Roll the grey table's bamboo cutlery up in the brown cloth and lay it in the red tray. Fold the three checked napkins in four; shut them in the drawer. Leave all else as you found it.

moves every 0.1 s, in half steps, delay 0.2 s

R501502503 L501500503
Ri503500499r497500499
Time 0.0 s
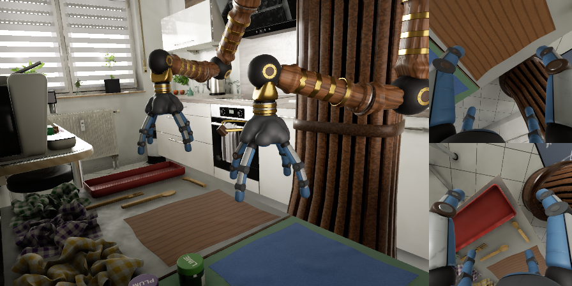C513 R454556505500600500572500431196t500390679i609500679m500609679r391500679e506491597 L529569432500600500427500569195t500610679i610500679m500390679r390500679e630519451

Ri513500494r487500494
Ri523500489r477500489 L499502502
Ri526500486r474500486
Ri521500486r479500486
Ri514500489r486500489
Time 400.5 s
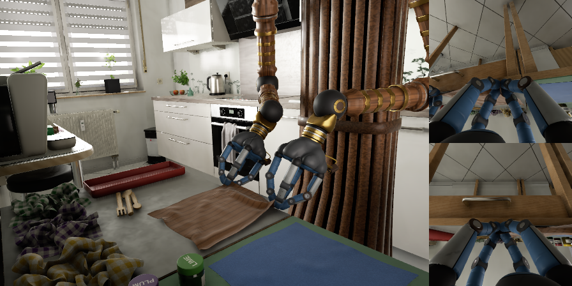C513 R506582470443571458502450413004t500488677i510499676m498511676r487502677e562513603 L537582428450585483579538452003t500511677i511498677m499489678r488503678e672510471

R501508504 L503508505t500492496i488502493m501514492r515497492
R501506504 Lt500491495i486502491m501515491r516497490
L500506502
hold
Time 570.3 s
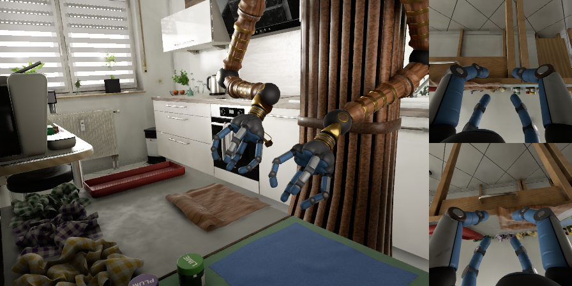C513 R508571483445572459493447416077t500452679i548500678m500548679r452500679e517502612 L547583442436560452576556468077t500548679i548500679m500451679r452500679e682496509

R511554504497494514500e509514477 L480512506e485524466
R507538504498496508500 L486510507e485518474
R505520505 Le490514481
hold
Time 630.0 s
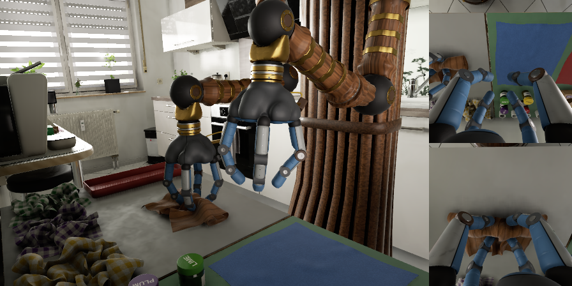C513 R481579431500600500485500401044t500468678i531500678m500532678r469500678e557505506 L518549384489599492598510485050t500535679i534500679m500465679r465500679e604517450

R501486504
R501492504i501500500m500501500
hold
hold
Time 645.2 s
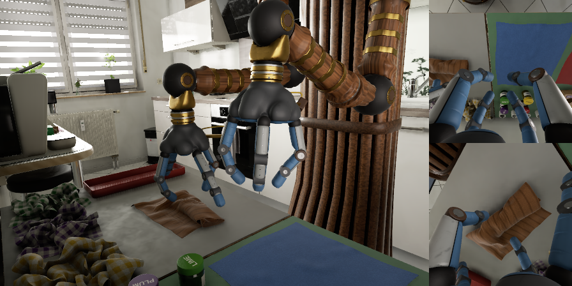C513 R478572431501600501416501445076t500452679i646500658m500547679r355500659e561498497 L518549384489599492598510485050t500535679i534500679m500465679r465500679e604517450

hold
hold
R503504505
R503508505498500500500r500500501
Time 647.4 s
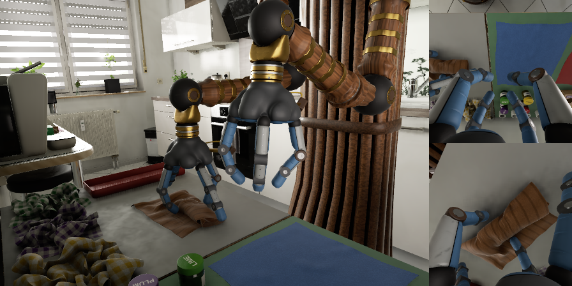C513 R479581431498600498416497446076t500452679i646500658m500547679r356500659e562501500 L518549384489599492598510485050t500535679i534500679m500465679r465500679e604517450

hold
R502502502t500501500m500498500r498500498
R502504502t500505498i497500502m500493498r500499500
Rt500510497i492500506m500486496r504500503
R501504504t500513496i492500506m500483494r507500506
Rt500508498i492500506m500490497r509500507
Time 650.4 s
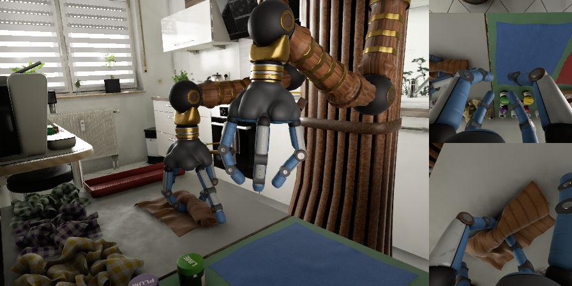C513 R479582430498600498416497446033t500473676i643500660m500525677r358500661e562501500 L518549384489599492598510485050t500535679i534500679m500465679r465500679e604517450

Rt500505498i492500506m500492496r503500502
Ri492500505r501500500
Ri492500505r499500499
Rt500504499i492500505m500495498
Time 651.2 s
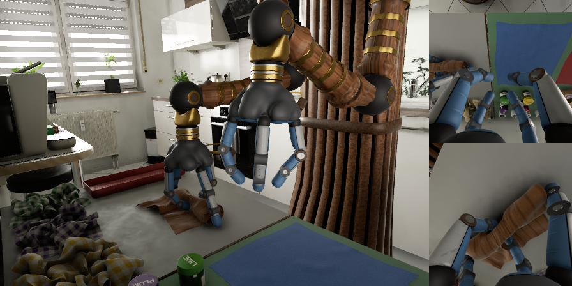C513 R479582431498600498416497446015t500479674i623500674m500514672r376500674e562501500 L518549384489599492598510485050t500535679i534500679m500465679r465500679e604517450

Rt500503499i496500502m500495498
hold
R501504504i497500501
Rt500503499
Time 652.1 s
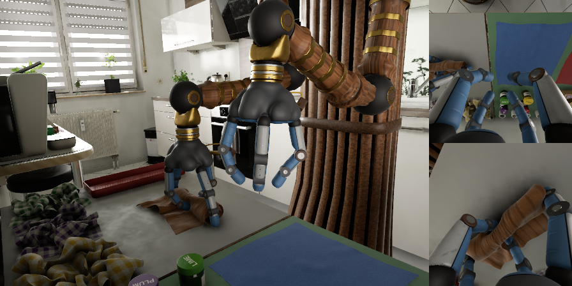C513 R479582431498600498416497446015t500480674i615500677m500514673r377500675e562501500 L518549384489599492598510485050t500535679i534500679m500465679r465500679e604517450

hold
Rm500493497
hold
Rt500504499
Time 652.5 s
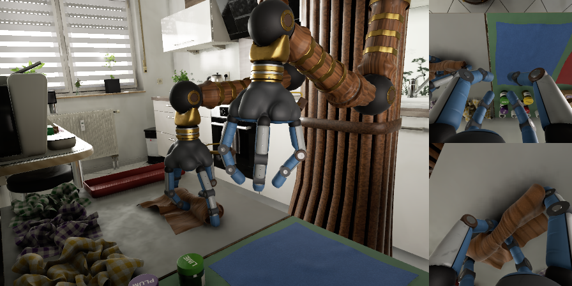C513 R479582431498600498416497446014t500481674i615500677m500514673r377500675e562501500 L518549384489599492598510485050t500535679i534500679m500465679r465500679e604517450

hold
Rt500505498m500492496
hold
hold
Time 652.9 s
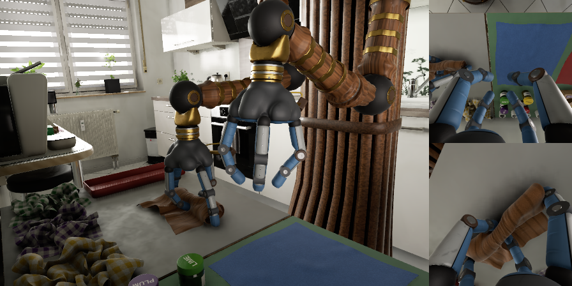C513 R479582431498600498416497446014t500481675i615500677m500514674r377500675e562501500 L518549384489599492598510485050t500535679i534500679m500465679r465500679e604517450

Rt500505498
hold
R501500504
hold
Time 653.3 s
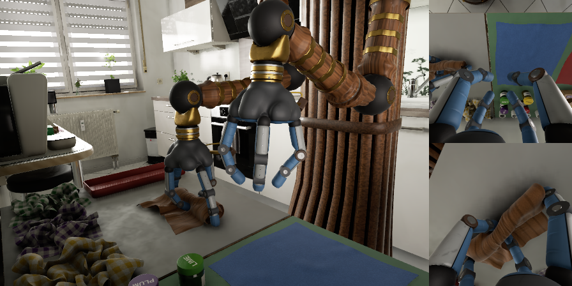C513 R479582431498600498416497446014t500481675i615500677m501514674r377500675e562501500 L518549384489599492598510485050t500535679i534500679m500465679r465500679e604517450

Rt500506497m499491495
R502498502
R502492502
R502488502
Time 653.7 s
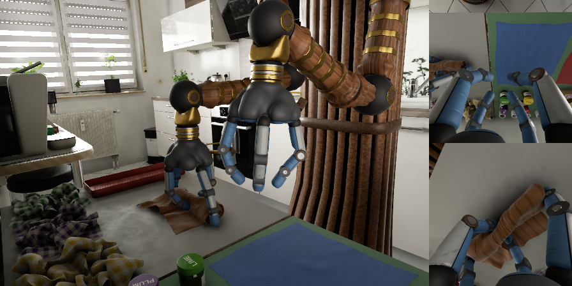C513 R479582431498600498416497446014t500481675i615500677m501514674r377500675e562501501 L518549384489599492598510485050t500535679i534500679m500465679r465500679e604517450

R501486504t500505498
R501484504m500495498
R502482502
R503482503t500503499
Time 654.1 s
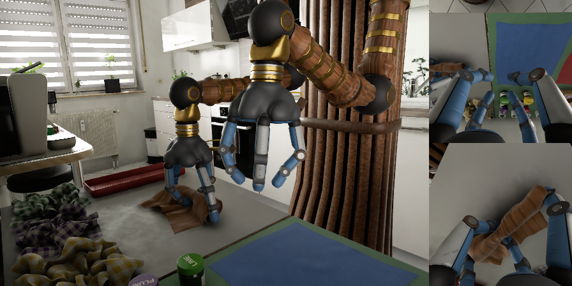C513 R479579431498600498416497446006t500484674i615500677m500510672r377500675e563501500 L518549384489599492598510485050t500535679i534500679m500465679r465500679e604517450

R503482505t500504499m500494497
R501482504
R501482504t500504498m500493496
R501486504t500504498m500493496
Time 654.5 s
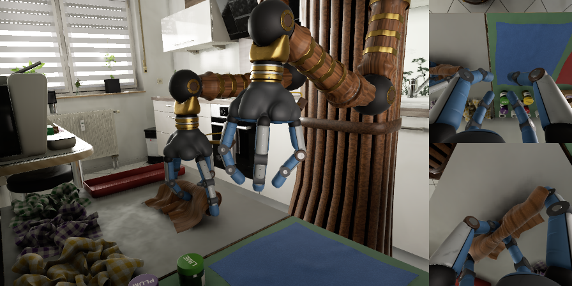C513 R479575430498600498416497446006t500485675i615500677m500510673r377500675e563501500 L518549384489599492598510485050t500535679i534500679m500465679r465500679e604517450

R502490502m500494497
R502494502
Rt500503499m500495497
R501500504t500502499m500495498
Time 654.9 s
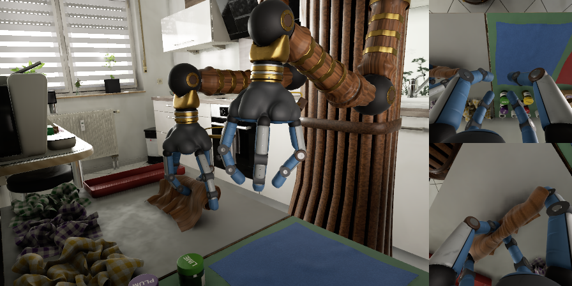C513 R479571430498600498416497446006t500485675i615500677m500510674r377500675e563500500 L518549384489599492598510485050t500535679i534500679m500465679r465500679e604517450

Rm500496498
Rt500501500m500497499
Rm500498499
Rt500500501m500499500
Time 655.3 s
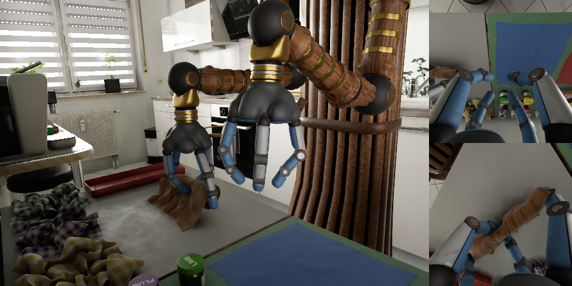C513 R479571431498600498416497446006t500485675i615500677m500510674r377500675e563500499 L518549384489599492598510485050t500535679i534500679m500465679r465500679e604517450

Ri501500500m500501501r493500496
Rt500499501i505500498m500502502r491500494
Ri509500496m500502502r490500493
Rt500498501i511500494m500502501r490500493
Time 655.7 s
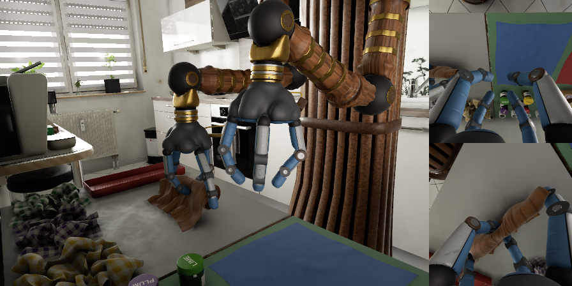C513 R479571430498600498416497446008t500484677i616500677m500511675r375500674e563500499 L518549384489599492598510485050t500535679i534500679m500465679r465500679e604517450

Ri512500493m500502501r489500492
Ri511500493r489500492
Ri510500494r490500493
Ri508500495r492500493
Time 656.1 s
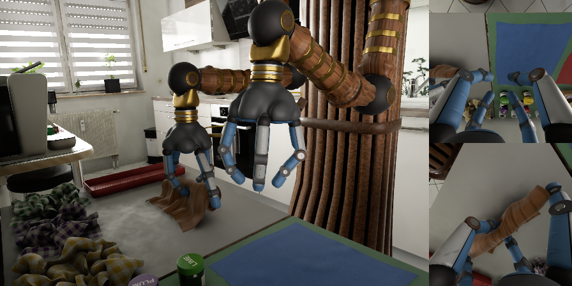C513 R479571430498600498416497446013t500482678i629500670m500514677r368500669e563500499 L518549384489599492598510485050t500535679i534500679m500465679r465500679e604517450

Ri505500496m500501501r494500495
Rt500500501i503500497r498500498
Ri503500497r499500499
Ri504500497
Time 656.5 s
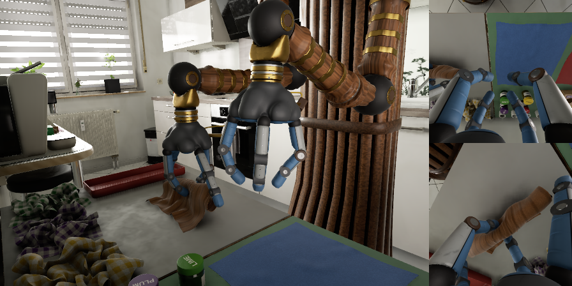C513 R479571430498600498416497446014t500482678i638500664m500515678r360500662e563500499 L518549384489599492598510485050t500535679i534500679m500465679r465500679e604517450

Rm500499500r498500499
hold
Rr499500499
Rt500501499i501500499m500498499
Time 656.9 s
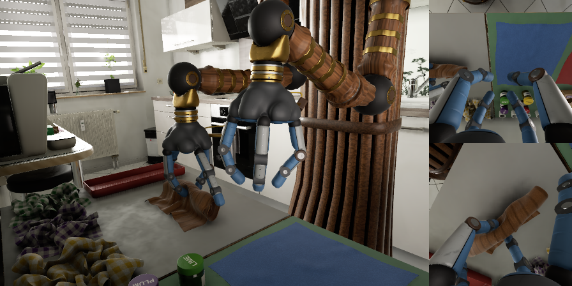C513 R479571430498600498416497446016t500481679i642500661m500516679r358500661e563500499 L518549384489599492598510485050t500535679i534500679m500465679r465500679e604517450

hold
Rr499500499
Rt500501500
hold
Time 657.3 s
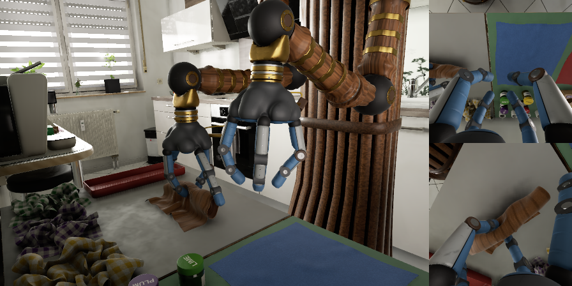C513 R479571430498600498416497446015t500482679i643500660m500516679r357500660e563500499 L518549384489599492598510485050t500535679i534500679m500465679r465500679e604517450

hold
hold
hold
R501492504500498500500
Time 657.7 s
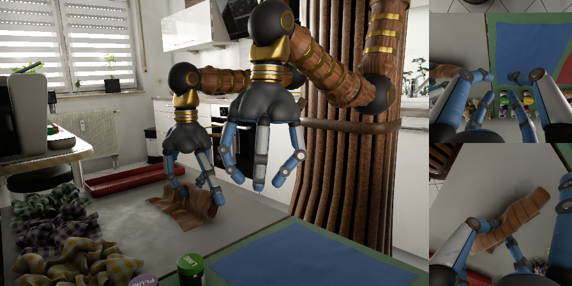C513 R479571430498600498416497446014t500482679i643500660m500516679r357500660e563500499 L518549384489599492598510485050t500535679i534500679m500465679r465500679e604517450

R501482504i501500499m500500499r498500499
R501472506500496500500t500501500i502500498m500501500r498500498
R498464508500494498500r498500498
R494464509502494498500t500501500e486478468
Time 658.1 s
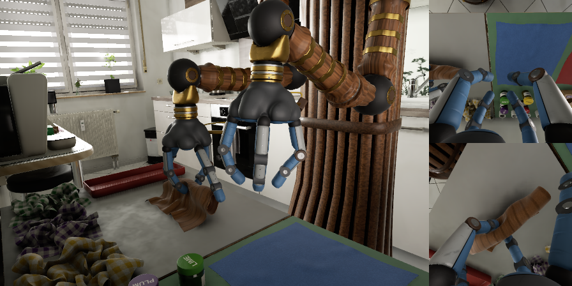C513 R479568431498600498417497445015t500482679i644500659m500516679r355500659e564500499 L518549384489599492598510485050t500535679i534500679m500465679r465500679e604517450

R491468512502492498500t500501500i501500499
R488476516500486500500
R487486522500482500500t500501500
R482488527502480498500t500502499
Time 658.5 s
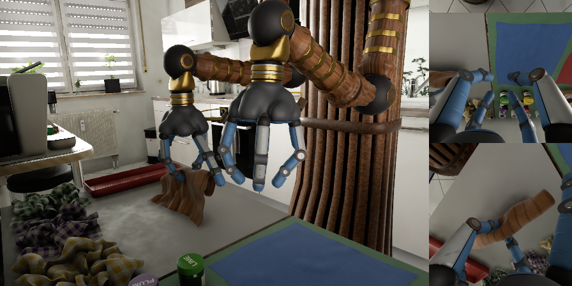C513 R477560432499600499421498439015t500482679i646500658m500517679r354500657e563499497 L518549384489599492598510485050t500535679i534500679m500465679r465500679e604517450

R479488530502478498500m501500499
R474490535500478500500
R474492537500480500500
R471492539500480498500m500499500
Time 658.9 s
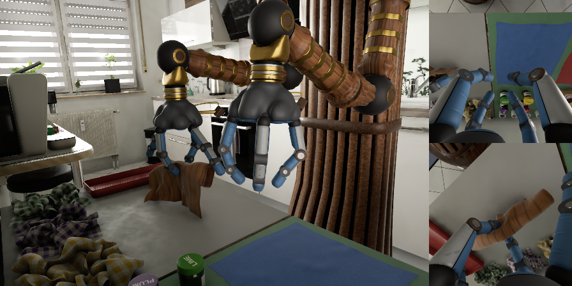C513 R473557438499600499432499427015t500483679i646500657m500518679r354500657e560500499 L518549384489599492598510485050t500535679i534500679m500465679r465500679e604517450

R471494541500480498500e469494491
R469496542500480500500m500498500e471496494
R469496542500478500500e470498496
R471498541500478500500t500500499
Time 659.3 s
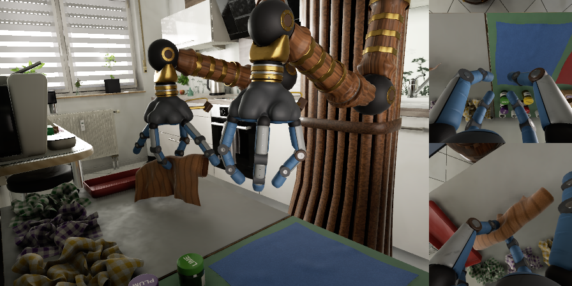C513 R466555446500600499444499417015t500484679i646500657m500518679r354500657e555503502 L518549384489599492598510485050t500535679i534500679m500465679r465500679e604517450

R472498537500480500500m499498499
R474500537502480500500
R474502535500480500500m499498499
R475502531500480500500t500501501m500498499
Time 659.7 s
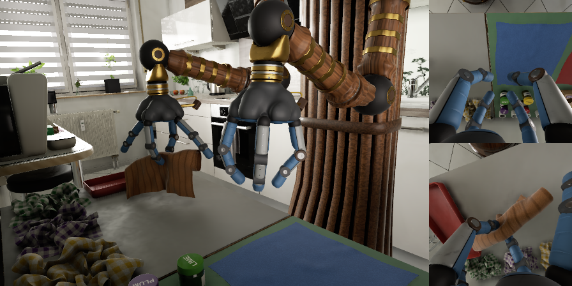C513 R459555454500600500459500409015t500483678i646500657m500517679r354500657e550505505 L518549384489599492598510485050t500535679i534500679m500465679r465500679e604517450

R476502534500480500500
R476502534500480500500
R477500532500478500500
R475500531500478500500t500501499e476492489
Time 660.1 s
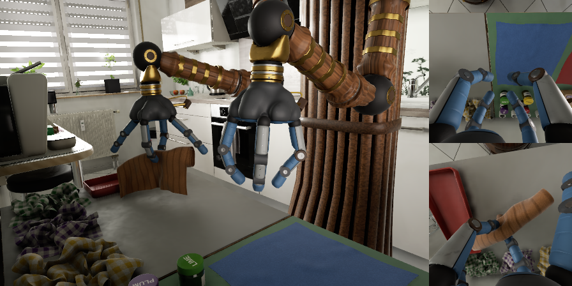C513 R452555462500600500477500403014t500483680i646500657m500517679r354500657e545506509 L518549384489599492598510485050t500535679i534500679m500465679r465500679e604517450

R475502531500480500500e476490489
R475502531500480500500e475492493
R477500532500480500500
R476500534500480500500
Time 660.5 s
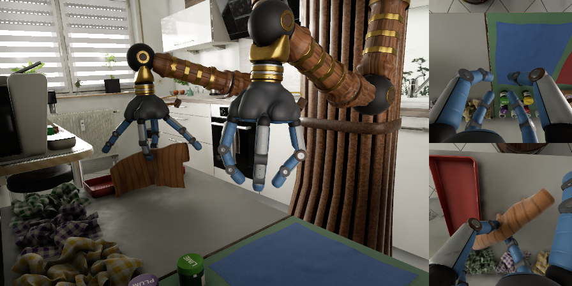C513 R447555467500600500491500400014t500483679i646500657m500517679r354500657e542507510 L518549384489599492598510485050t500535679i534500679m500465679r465500679e604517450

R475502533500480502500
R475502531500480502500
R477502532500478500500
R477502532498478500500
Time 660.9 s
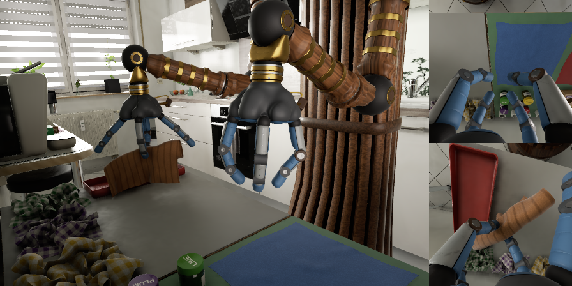C513 R441555474500600500508500400014t500483679i646500657m500517679r354500657e537507513 L518549384489599492598510485050t500535679i534500679m500465679r465500679e604517450

R475502533498480500500
R474500535500480500500t500500499
R475502533500480502500
R476506534500480502500e475490491
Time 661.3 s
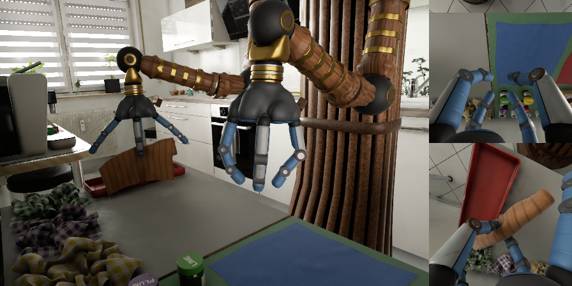C513 R435555481501600500525500403014t500483679i646500657m500517679r354500657e533508515 L518549384489599492598510485050t500535679i534500679m500465679r465500679e604517450

R476508534500480500500m501498499
R475510533500480500500t500501500
R474514535500480502500
R479514532500480502500m500499499
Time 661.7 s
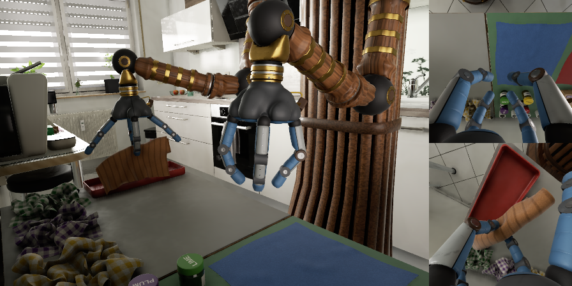C513 R429556488501600500540500408014t500483678i646500657m500516679r354500657e529508517 L518549384489599492598510485050t500535679i534500679m500465679r465500679e604517450

R482510529500484500500
R487508522500488500500
R491506514500492500500
R496504509t500501500
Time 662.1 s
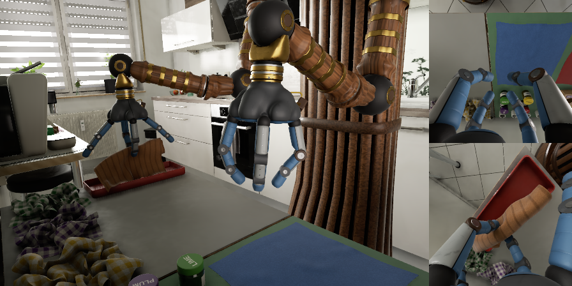C513 R424559494501600500553500415014t500483679i646500657m501516678r354500657e525508520 L518549384489599492598510485050t500535679i534500679m500465679r465500679e604517450

Rm499500500
hold
hold
hold
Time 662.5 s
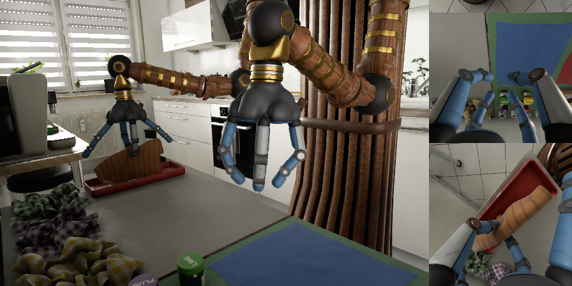C513 R423559495501600500555500416014t500483679i646500657m500517678r354500657e524508520 L518549384489599492598510485050t500535679i534500679m500465679r465500679e604517450

hold
hold
hold
hold
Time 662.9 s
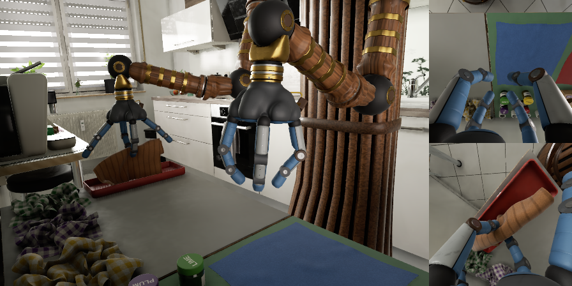C513 R423559495500600500555500416014t500483679i646500657m500517678r354500657e524508520 L518549384489599492598510485050t500535679i534500679m500465679r465500679e604517450

Rt500506500m500496500
Rt500505500
Rt500506500m500495500
Rt500507499m500494499
Rt500506499m500494499
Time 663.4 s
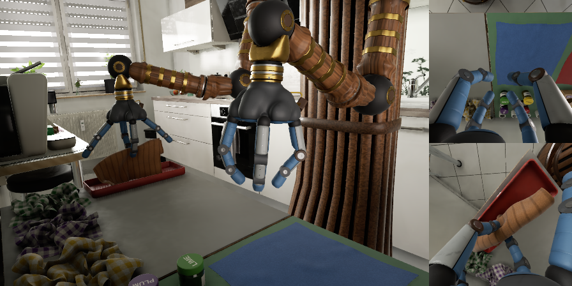C513 R423559495500600500555500416009t500487680i646500657m500515680r354500657e524508520 L518549384489599492598510485050t500535679i534500679m500465679r465500679e604517450

Rt500507499m500493499
Rt500507500m500493499
Rm500495497
Rt500510494i498500502m500487493r502500502
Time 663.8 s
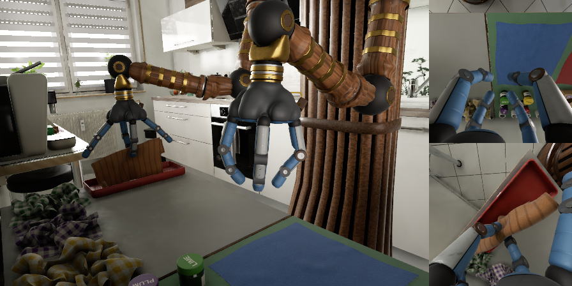C513 R423559495500600500555500416003t500491680i646500657m500513681r354500657e524508520 L518549384489599492598510485050t500535679i534500679m500465679r465500679e604517450

Rt500514491i494500505m500481489r506500505
Rt500515491i492500506m500477488r508500506
Ri492500506r508500506
Ri492500506r508500506
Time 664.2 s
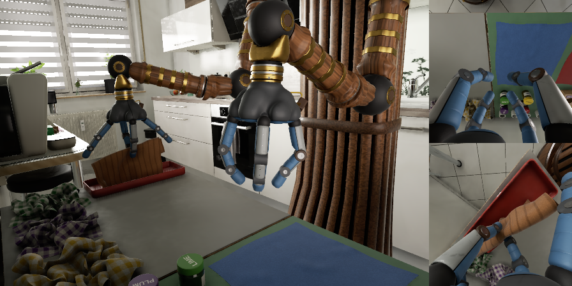C513 R423559495500600500555500416001t500492681i644500659m500512681r356500659e524508520 L518549384489599492598510485050t500535679i534500679m500465679r465500679e604517450

Rt500516491i492500505r508500505
Ri492500505r508500505
Ri492500505r508500505
Ri493500504r507500504
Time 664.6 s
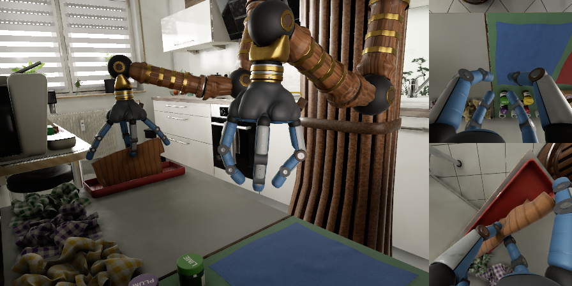C513 R423559495500600500555500416000t500491682i633500667m500511681r367500667e524508520 L518549384489599492598510485050t500535679i534500679m500465679r465500679e604517450

Ri493500504r507500504
Ri493500504r507500504
Rr506500503
Ri494500503r506500503
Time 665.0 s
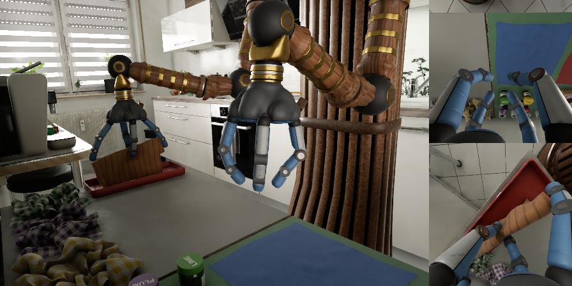C513 R423559495500600500555500416000t500491682i624500673m500511681r377500673e524508520 L518549384489599492598510485050t500535679i534500679m500465679r465500679e604517450

R502498502i495500503r505500503
R502496502500500502500
R499490504502500502500
R499486506503500503500
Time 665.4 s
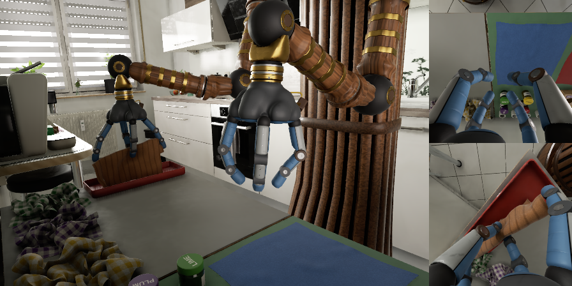C513 R423559495500600500555500416000t500491682i618500676m500511681r383500676e524508520 L518549384489599492598510485050t500535679i534500679m500465679r465500679e604517450

R499482506505500503500
R498480508505500505500
R496478507505500505500
R496478509507500506500
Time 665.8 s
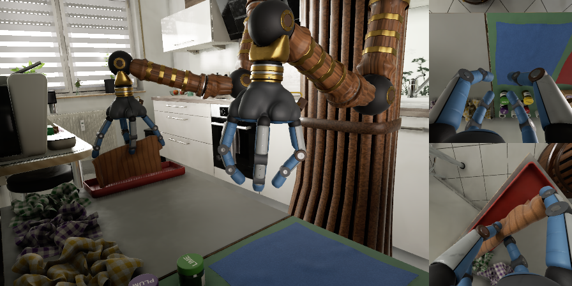C513 R423555496498600503555503416000t500491682i616500677m500511681r384500677e524508520 L518549384489599492598510485050t500535679i534500679m500465679r465500679e604517450

R496480509507500506500
R496484509507500504500e492488478
R496488507505500503500
R499492506503500503500
